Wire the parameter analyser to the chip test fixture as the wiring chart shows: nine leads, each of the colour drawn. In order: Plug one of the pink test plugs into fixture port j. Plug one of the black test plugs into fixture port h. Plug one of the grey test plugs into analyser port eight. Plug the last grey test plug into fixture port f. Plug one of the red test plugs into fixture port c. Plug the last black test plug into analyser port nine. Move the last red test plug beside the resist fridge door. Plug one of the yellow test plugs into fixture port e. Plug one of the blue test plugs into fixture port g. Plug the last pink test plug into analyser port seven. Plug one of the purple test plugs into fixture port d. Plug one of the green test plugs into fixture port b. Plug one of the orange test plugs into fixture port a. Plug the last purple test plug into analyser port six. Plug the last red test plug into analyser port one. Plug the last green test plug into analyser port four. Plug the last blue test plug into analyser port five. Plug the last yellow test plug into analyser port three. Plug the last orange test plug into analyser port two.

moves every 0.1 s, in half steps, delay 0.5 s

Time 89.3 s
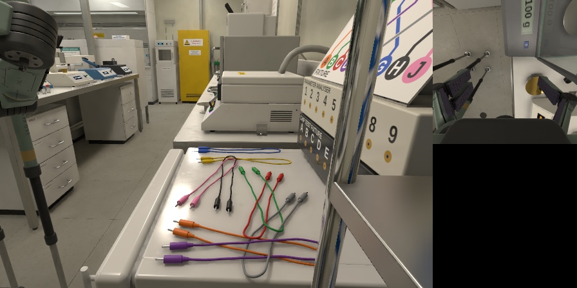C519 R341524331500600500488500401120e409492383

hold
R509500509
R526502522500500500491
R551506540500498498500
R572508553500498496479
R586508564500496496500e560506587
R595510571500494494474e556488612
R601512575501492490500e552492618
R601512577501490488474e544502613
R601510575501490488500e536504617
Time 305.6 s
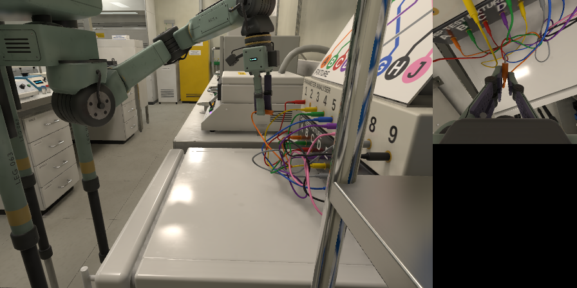C519 R527533417511599495457500410010e459493484

R526502504
hold
hold
hold
hold
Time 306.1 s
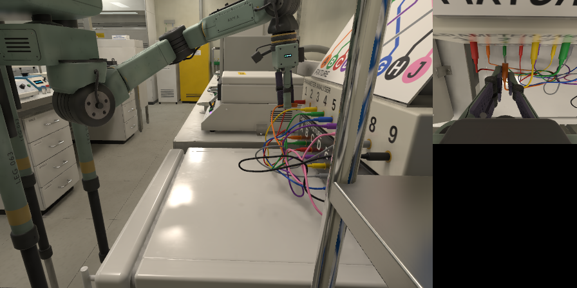C519 R547531430513599499497499400010e465492480

hold
hold
hold
hold
hold
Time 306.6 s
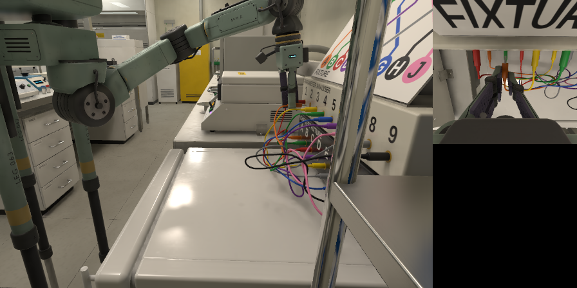C519 R549531430514599500497500400010e466492478

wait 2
R508500499
R514500499
R516500499
R516500499
R514500499
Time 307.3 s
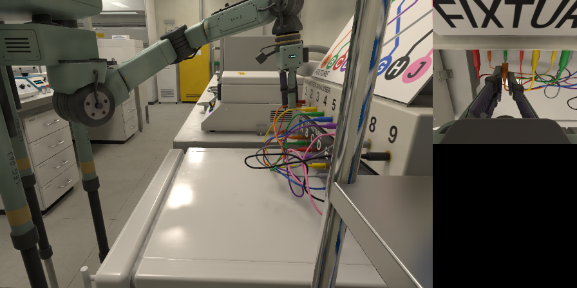C519 R549531430514599499497500400010e466492478

R516500499
R518500499
R518500499
R518500499
R520500499
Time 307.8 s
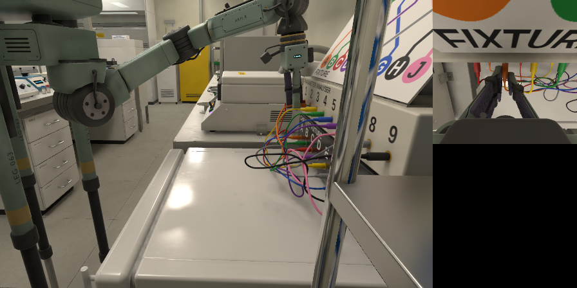C519 R552531430514599499497500400010e469493477

hold
hold
R504500500
R498500500
R496500500
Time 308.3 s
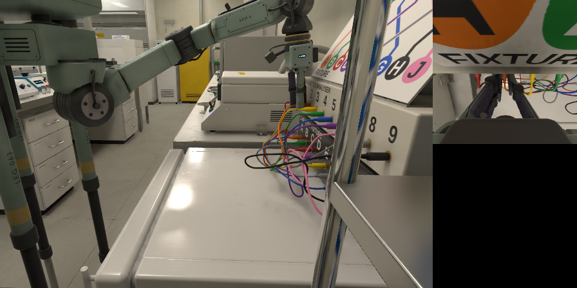C519 R554531430513599500497500400010e471493475

hold
hold
R498500500500500500510
hold
hold
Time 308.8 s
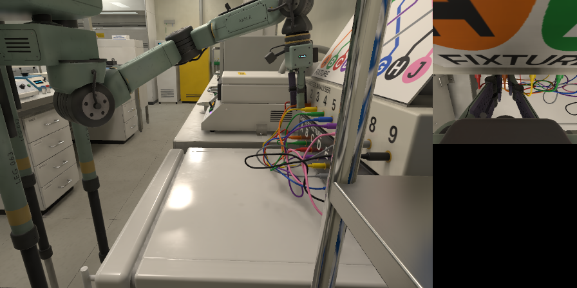C519 R554531430514599500497500400010e471493475

hold
R498498498
R482486493e492486499
R465472483e482480505
R449458462501500492500e481494513
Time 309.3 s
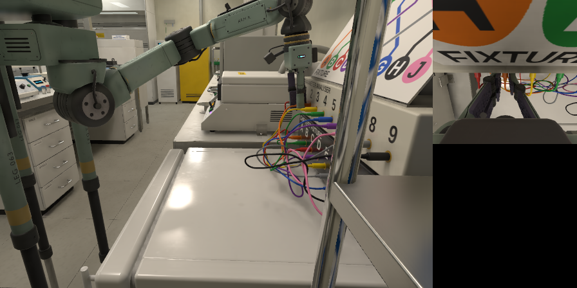C519 R554531430514599500497500400019e470493475

R438454441499500484512e477498518
R427454425498500468500e470508528
R424456420497500456525e461508533
R418462420498500448500e464512531
R415466426498500448515e476516524
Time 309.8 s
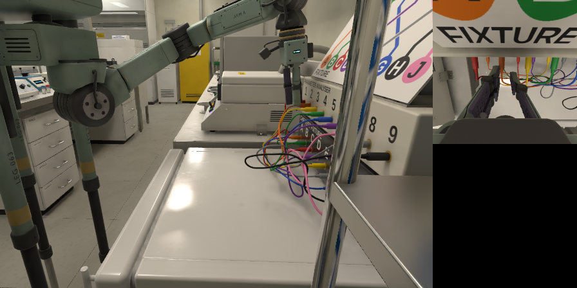C519 R549527427515599500497500400021e468491476

R414474440497500456500
R417482458498502466500
R433492477499502480500
R453498491499500490500
R478500498
